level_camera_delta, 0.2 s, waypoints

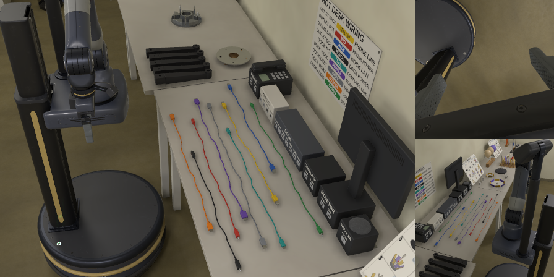R -333 942 1154, 0 100 0, 17 0 -99, 110. Base. Camera 1280, 1 65 76, 100 -2 0

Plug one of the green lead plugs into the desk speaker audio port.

R500501499500500500500 B507475504
